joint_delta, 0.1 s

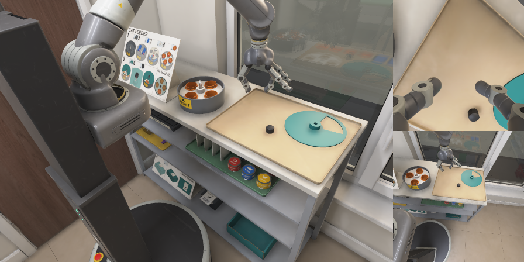R joints 2 44 -24 96 9 51 11, 612 -196 114, 1 -3 -100, 51 -86 3, 52, tips 0 -39 176, 30 125 157, 0 36 178, -30 122 159. Torso joints 824. Base. Camera -212 -649 649, 54 56 -63, 66 -75 -9

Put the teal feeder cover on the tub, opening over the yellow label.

R567528516451487517424501t500500500i500501500m500500500r500504496 B500500500
